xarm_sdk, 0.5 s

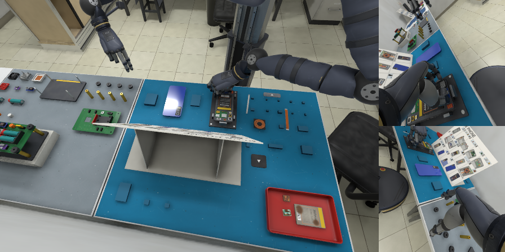R 353 -332 113, 0 1 -100, 29 96 1, 94, tips 15 -8 124, 24 101 126, 6 102 125, -10 40 66, -21 39 60. L 175 60 25, -1 -1 -100, -59 81 -1, 15, tips 18 -26 107, 18 -66 108, 6 -45 63, -10 -43 56, -22 -42 50. Base. Camera 633 325 649, -34 -36 -87, -65 76 -5
right.set_servo_cartesian([352.8, -331.5, 112.8, 179.6, -0.1, 162.8])
right.set_gripper_position(836)
right.move_thumb(14.6, -8.1, 124.2)
right.move_index(23.8, 101.0, 125.6)
right.move_middle(6.1, 101.7, 125.5)
right.move_ring(-9.8, 40.5, 66.0)
right.move_little(-21.5, 38.7, 59.7)
left.set_servo_cartesian([174.9, 60.4, 24.7, -179.6, -0.8, -143.9])
left.set_gripper_position(129)
left.move_thumb(17.8, -25.9, 106.6)
left.move_index(18.0, -66.0, 108.3)
left.move_middle(6.5, -44.9, 62.6)
left.move_ring(-10.0, -43.3, 55.7)
left.move_little(-21.9, -42.0, 50.5)
base.move(0.0, 0.0, 0.0)

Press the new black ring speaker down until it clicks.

right.set_gripper_position(837)
right.move_thumb(14.6, -8.7, 124.0)
right.move_index(23.8, 101.1, 125.8)
right.move_ring(-9.8, 40.5, 66.2)
right.move_little(-21.3, 38.7, 59.7)
left.set_servo_cartesian([174.9, 60.4, 28.5, -179.5, -0.8, -143.9])
left.set_gripper_position(110)
left.move_thumb(17.7, -27.6, 106.8)
left.move_index(18.0, -66.7, 107.3)
left.move_middle(6.5, -43.1, 72.5)
left.move_ring(-9.9, -40.6, 62.4)
left.move_little(-20.9, -38.8, 56.8)
